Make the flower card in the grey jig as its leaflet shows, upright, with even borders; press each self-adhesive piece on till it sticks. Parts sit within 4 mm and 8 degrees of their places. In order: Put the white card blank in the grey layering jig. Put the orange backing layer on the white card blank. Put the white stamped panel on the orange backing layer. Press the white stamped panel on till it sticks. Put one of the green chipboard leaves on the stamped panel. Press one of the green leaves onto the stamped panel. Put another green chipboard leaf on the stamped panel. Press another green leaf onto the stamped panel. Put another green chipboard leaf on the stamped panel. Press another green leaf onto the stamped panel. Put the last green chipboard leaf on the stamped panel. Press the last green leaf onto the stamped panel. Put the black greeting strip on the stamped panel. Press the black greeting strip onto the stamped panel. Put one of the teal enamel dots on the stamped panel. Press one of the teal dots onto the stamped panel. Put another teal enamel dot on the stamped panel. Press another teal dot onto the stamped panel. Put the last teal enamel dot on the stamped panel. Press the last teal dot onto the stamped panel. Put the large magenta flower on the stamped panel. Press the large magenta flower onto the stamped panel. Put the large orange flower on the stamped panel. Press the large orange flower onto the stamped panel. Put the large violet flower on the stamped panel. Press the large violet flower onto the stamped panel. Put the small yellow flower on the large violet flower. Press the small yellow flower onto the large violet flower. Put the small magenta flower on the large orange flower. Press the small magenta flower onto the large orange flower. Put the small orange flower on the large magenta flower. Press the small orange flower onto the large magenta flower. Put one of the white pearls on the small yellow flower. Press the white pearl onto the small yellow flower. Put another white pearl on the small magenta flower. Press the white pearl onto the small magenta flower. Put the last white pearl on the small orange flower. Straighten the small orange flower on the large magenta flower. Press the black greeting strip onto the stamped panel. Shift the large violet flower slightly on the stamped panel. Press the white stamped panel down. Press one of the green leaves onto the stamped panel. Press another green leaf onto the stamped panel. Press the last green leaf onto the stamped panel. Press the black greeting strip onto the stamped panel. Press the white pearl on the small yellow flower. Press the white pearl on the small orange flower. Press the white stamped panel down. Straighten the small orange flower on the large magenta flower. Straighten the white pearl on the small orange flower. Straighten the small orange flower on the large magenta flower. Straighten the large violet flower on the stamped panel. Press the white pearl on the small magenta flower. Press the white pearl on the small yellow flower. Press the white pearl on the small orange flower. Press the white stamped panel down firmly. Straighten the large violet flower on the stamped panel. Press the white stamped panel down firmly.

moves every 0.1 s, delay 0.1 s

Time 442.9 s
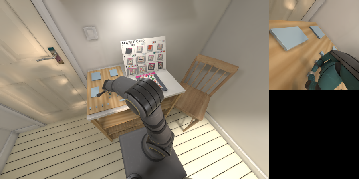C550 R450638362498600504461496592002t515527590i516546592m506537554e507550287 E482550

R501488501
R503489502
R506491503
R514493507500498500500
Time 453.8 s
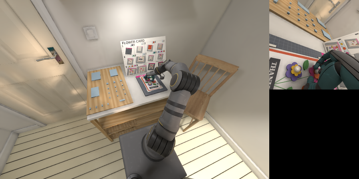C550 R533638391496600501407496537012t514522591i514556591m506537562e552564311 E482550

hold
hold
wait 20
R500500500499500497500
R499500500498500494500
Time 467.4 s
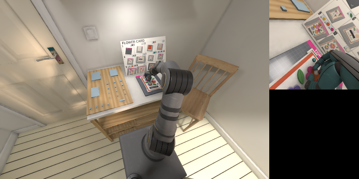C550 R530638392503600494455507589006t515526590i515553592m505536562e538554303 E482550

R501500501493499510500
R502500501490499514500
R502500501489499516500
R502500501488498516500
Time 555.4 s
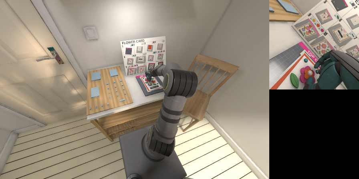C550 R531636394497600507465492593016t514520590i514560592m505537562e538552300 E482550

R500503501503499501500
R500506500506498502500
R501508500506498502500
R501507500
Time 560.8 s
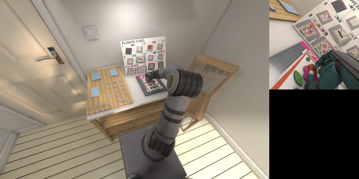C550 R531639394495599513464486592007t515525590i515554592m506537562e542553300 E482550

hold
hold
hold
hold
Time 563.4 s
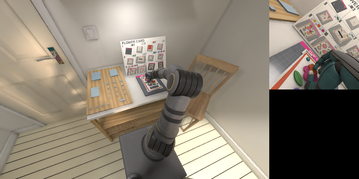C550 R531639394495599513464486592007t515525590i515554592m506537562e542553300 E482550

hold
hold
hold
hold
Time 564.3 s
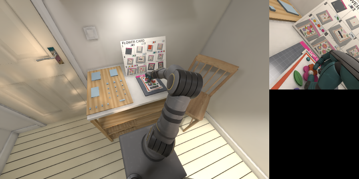C550 R531639394495599513464486592007t515525590i515554592m506537562e542553300 E482550

hold
hold
hold
hold
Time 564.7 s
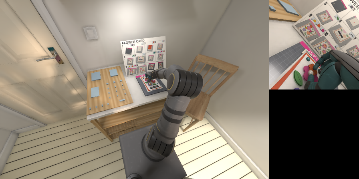C550 R531639394495599513464486592007t515525590i515554592m506537562e542553300 E482550

hold
hold
hold
hold
hold
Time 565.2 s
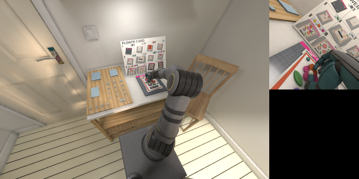C550 R531639394495599513464486592007t515525590i515554592m506537562e542553300 E482550

hold
hold
hold
hold
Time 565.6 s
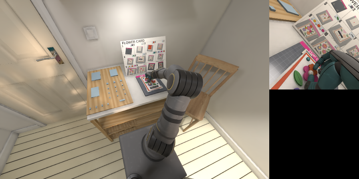C550 R531639394495599513464486592007t515525590i515554592m506537562e542553300 E482550

hold
hold
hold
R500498500
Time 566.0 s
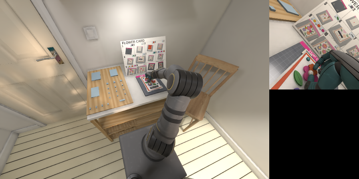C550 R531639394495599513464486592007t515525590i515554592m506537562e542553300 E482550

R500495499500499500500
R500491500500496500500
R500487500500492499500
R500489501500486499500
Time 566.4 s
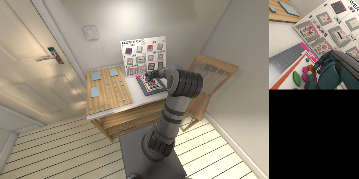C550 R531637394495599513462486591007t515525590i515554592m506537562e542553299 E482550

R500492500499480499500t499497500i499502500
R501496500499477499500
R500498500499475498500t500498500
R500499500499474498500
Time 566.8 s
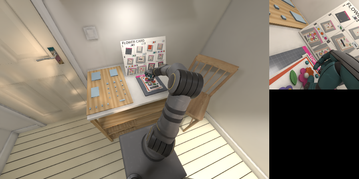C550 R531634394493599511444487582010t514523590i514555592m506537562e543554300 E482550

R500500500499474498500
R500500500499474498500
R500500500499474498500
R500500500498474498500
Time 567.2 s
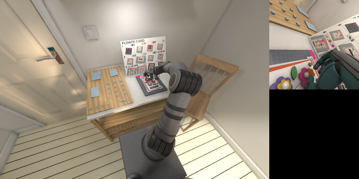C550 R531634394493599508423489563010t515523590i514556592m506537562e547557305 E482550

R500500500498474498500
R500500500498475498500
R500500500499475499500
R500500500499475499500
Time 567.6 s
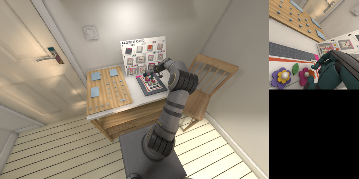C550 R531634394493600505408492539010t515523590i514556592m506537562e549562311 E482550

R499500500499474498500
R499500500499474498500
R499500500499474498500
R499500500498474498500
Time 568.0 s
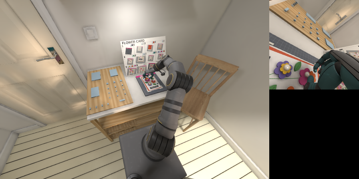C550 R530634394494600502401494511010t515523590i514556592m506537562e550569317 E482550

R499501500498476498500
R500504500499482499500
R500506499
hold
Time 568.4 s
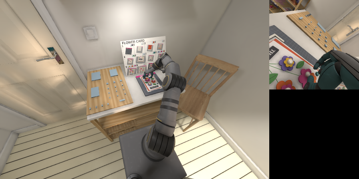C550 R530635394496600500401496487010t515523590i514556592m506537562e549577323 E482550

hold
hold
hold
R499504501
R498507501
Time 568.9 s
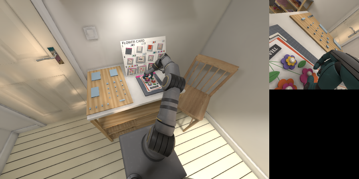C550 R530636393495600500401495485010t515523590i514556592m506537562e549578324 E482550

R498510500
R498509500
hold
hold
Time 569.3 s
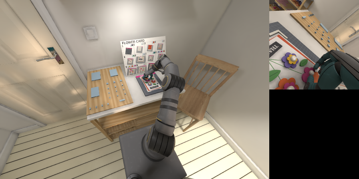C550 R530639394495600500401495485010t515523590i514556592m506537562e549579324 E482550

R500502500
R500501500t500503500i500497500
Rt500505500i501495500
Ri501495500
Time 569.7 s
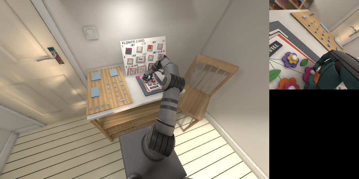C550 R530639394495600500401495485010t515523590i514555592m506537562e549579325 E482550

Ri501495500
Ri500495500
Rt500501500i500495500
Rt500497500i500499500
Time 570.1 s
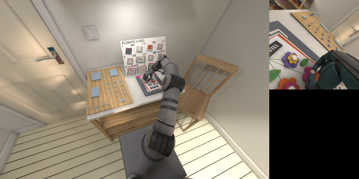C550 R529639394495600500401495485002t515528590i515549592m506537562e549579325 E482550

Rt500500499i500498499
Rt501502498i501498498m500500497
hold
Rt501504499i501496499
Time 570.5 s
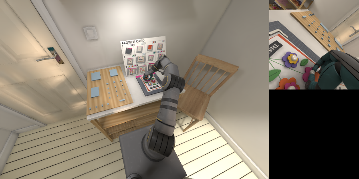C550 R530639394496600500401496485002t515527590i516548591m506537560e549579325 E482550

Rt500503500i500497500m500500497
hold
Ri500497499m500500497
Rt500503499
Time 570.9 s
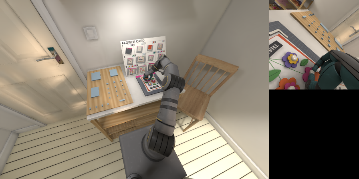C550 R530639394495600500401495485001t515528590i516547592m506537557e549579325 E482550

hold
hold
R500497500
R500494500
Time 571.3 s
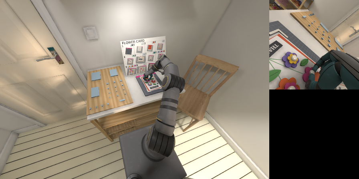C550 R530639394496600500401495485001t515528590i515547592m506537556e549579325 E482550

R500492502
R499491504
R498493508
R498496511
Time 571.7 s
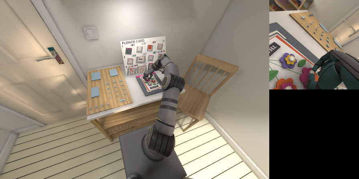C550 R529637394496600500401496485001t515528590i515547592m506537556e549579325 E482550

R498501510
R499504507
R499504504
hold
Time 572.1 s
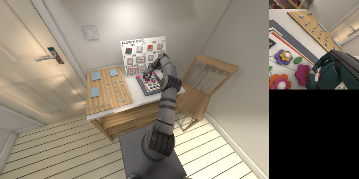C550 R529637397496600499401496485001t515528590i515547592m506537556e548583327 E482550

hold
hold
R500500502
R499500503
R499501503
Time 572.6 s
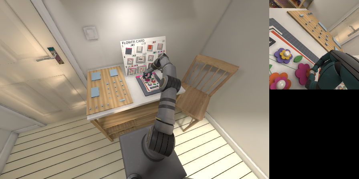C550 R529638398496600500401495485001t515528590i515547592m506537556e547584328 E482550

Rt500502499i500498499
R500502501t500501500i500499500
R500501500t500499500i500501500
Rt500498500
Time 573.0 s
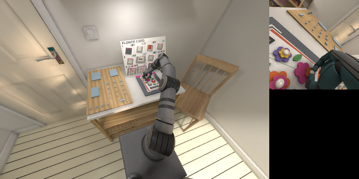C550 R529638398496600500401495485002t515527590i515547592m506537556e547585328 E482550

Rt500498500i500502500
Rt500497500i500503500
Rt500494501i499508500m500500501
Ri499510500m500500504
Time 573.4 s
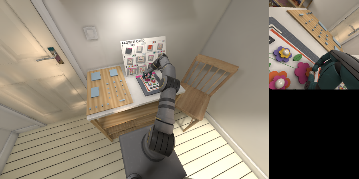C550 R529638398496600500401496485006t514525590i515549592m506537556e547585328 E482550

Ri499507500m500500505
Rt500497500i500502500m500500505
R500499500i500499500
R500497500
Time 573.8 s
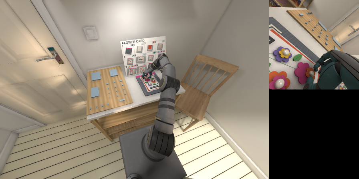C550 R529638398496600500401496485014t514520591i515557592m506536561e547585328 E482550

R500493500
R500490500t500502500
R500489500t500503500
Rt500503500
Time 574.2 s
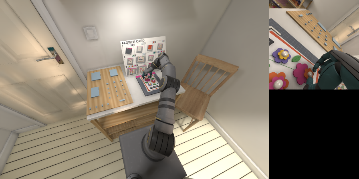C550 R529636398496600500401496485014t514520591i515556592m506536562e547585328 E482550

hold
R500498500
hold
hold
hold
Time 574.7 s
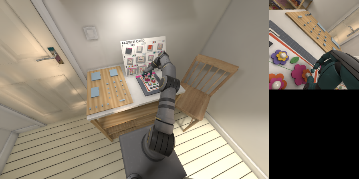C550 R529635398496600500401495485011t514522591i515556592m506536562e547585328 E482550

R500500500500508499500t499494500i499506500
R500500500499516499500i499507500
R501499500499522499500
R501499500500525499500
R501499500500525499500
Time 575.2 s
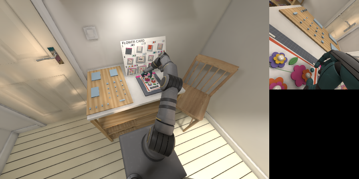C550 R529635398496600499400496498020t514517591i514562592m506536562e548580325 E482550

R501499500500526499500t500499500
R501500500500526499500
R500500500500526499500
R501500499500526499500
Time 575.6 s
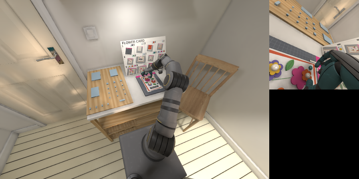C550 R529635399497600500403497525021t514516591i514563592m506536562e548571319 E482550

R501499499500526500500
R501499500500526500500
R501499500500525499500
R500500500499525499500
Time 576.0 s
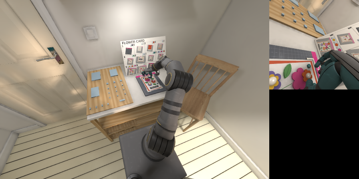C550 R529635398498600501414498552021t514516591i514563592m506536562e547564313 E482550

R500500500499525499500
R500500500500526499500
R500499500500526499500
R500499500500526499500
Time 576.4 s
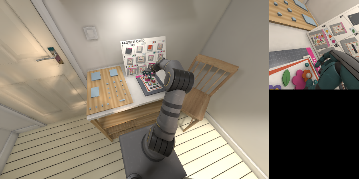C550 R529635398499600500432499573021t514516591i514563592m506536562e543559309 E482550

R500500501500524499500
R500504501500518499500
R500509500
R501512500
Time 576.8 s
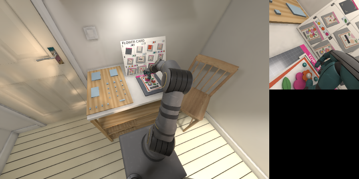C550 R529635399500600500453500588021t514516591i514563592m506536562e539556306 E482550

R500511500
R500508500
hold
hold
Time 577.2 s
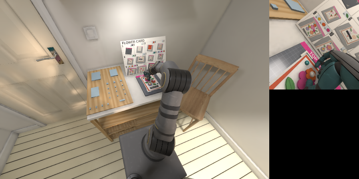C550 R529638398500600500457500590021t514516591i514563592m506536562e538556306 E482550

Rt500503500i500497500
Rt501505500i501495500
Ri501495500
Ri501495500
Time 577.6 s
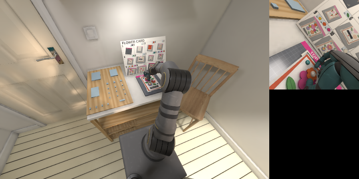C550 R529639398501600500457500590018t514518591i514561592m506536562e539556307 E482550

Rt500502500i500495500
Rt500502500i500495500
Rt500502500i500495500
Rt499499499i500499499
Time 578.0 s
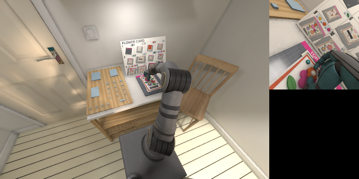C550 R529639398501600500457500590012t514521591i514555592m506536562e539556307 E482550

Rt500502499i501497498m500500499
Ri501497498m500500497
Rt501504499i501496499
R500497500m500500497
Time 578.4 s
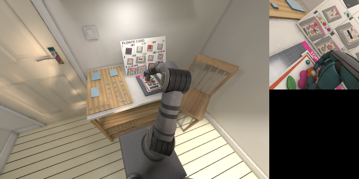C550 R529639398501600500457500590012t514521591i515554591m506537560e539556307 E482550

R500494500m500500497
R501492499500501500500i500495498
R503492497500503500500t499503498m500500497
R504494494500505500500
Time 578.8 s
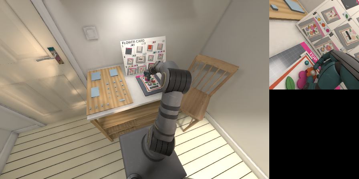C550 R529637398501600500457500590011t515522591i514554592m506537557e538556306 E482550

R505497492500507500500
R505501492500506500500
R504505494
R502505497500502500500
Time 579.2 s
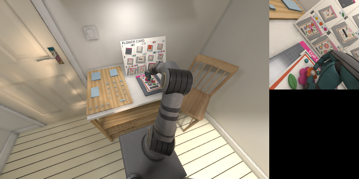C550 R531637396501600500463500593011t515522591i514555592m506537555e537554303 E482550

hold
hold
hold
R501501500
R501502500
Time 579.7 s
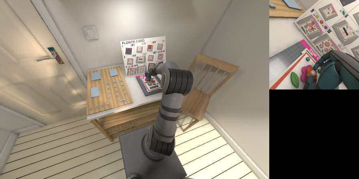C550 R531638395500600500464500593011t515522591i514555592m506537555e537554303 E482550

R501503500
R500504500t500502499i501496499m500501499
Rt500501500i500499500m500500499
Rt500499500i500501500m500499500
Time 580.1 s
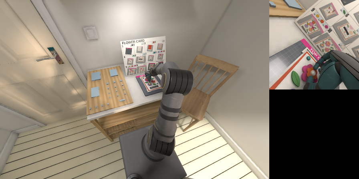C550 R531639395501600500464500593011t515522591i514555592m506537555e538554303 E482550

Rt500498500m500499501
Rt500497500i500502500
Rt500497500i500503500
Rt499495500i499507500m500500501
